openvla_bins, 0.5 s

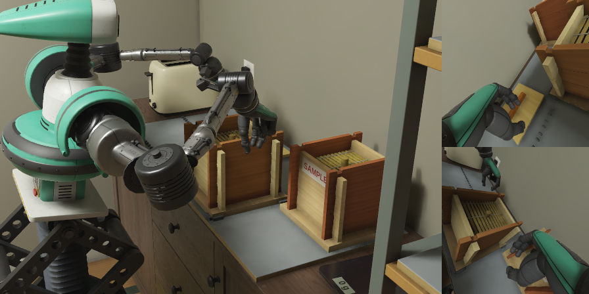R 77 -4 1479, 0 91 42, 55 -35 76, 27, tips 15 26 124, 24 68 125, 6 67 125, -10 40 66, -22 39 59. L 42 -96 1892, -1 91 41, -100 -2 4, 32, tips 15 -23 125, 24 -70 126, 6 -70 126, -10 -40 66, -21 -39 59. Base. Camera 842, 0 -91 -41

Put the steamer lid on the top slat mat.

131 138 124 127 120 125 70 128 128 128 128 128 128 128 128 128 128 128 128 128 128 128 177 154 167 128 64 99 85 128 128 128 128 128 128 128 128 128 128 128 128 128 128 128 128 128 128
